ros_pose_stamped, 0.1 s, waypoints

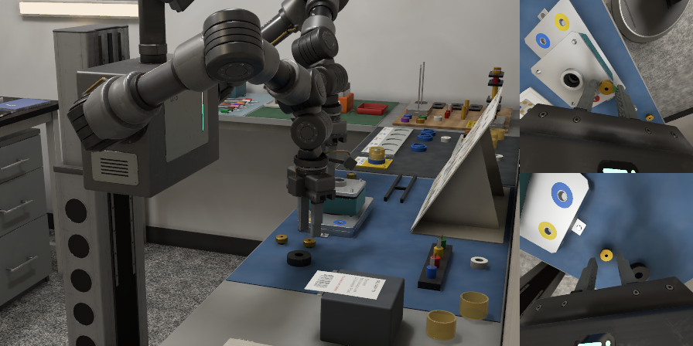R 477 -132 43, -1 0 -100, 79 -62 0, 35. L 439 99 104, 0 1 -100, -71 71 0, 35. Base. Camera 908 -1486 566, -36 89 -28, 93 37 0
right_pose: {position: {x: 0.4765, y: -0.1317, z: 0.0426}, orientation: {x: -0.900, y: -0.436, z: 0.002, w: 0.002}}
right_gripper: {position: 0.0345}
left_pose: {position: {x: 0.4392, y: 0.0992, z: 0.1045}, orientation: {x: -0.382, y: 0.924, z: 0.003, w: 0.002}}
left_gripper: {position: 0.0346}
base: {forward: 0.0000, left: 0.0000, turn_left: 0.000}

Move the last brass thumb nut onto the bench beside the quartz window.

right_pose: {position: {x: 0.4771, y: -0.1320, z: 0.0417}, orientation: {x: -0.900, y: -0.436, z: 0.006, w: 0.001}}
left_pose: {position: {x: 0.4391, y: 0.0999, z: 0.1042}, orientation: {x: -0.128, y: 0.992, z: 0.001, w: 0.002}}
left_gripper: {position: 0.0216}
base: {forward: 0.0000, left: 0.0000, turn_left: -0.001}
